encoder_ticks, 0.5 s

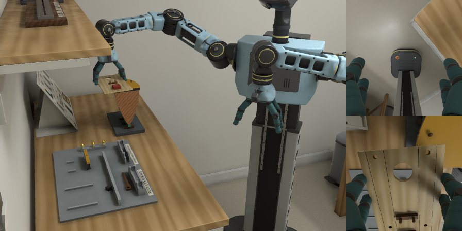R joints 38 121 -50 78 -66 88 11, 245 -678 286, -1 0 -100, -70 72 0, 106, tips 18 -62 131, 19 61 132, -19 64 131, -19 -60 132. L joints 104 18 -84 83 -78 101 -23, 471 28 312, 0 0 -100, 0 -100 0, 112, tips 19 66 131, 19 -66 131, -19 -66 131, -19 66 131. Torso joints 761. Base. Camera 1550 246 822, -82 -39 -41, -43 91 -1
2481,3423,1480,2935,1302,3053,2178,106,18,-62,131,19,61,132,-19,64,131,-19,-60,132,3233,2251,1087,2995,1165,3199,1789,112,19,66,131,19,-66,131,-19,-66,131,-19,66,131,761,0,0,2048

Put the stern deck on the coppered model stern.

2475,3419,1488,2933,1300,3055,2183,91,18,-39,135,19,26,135,-19,26,135,-19,-27,135,3231,2251,1085,2987,1164,3199,1781,112,19,66,131,19,-66,131,-19,-66,131,-19,66,131,761,-98,-19,2048
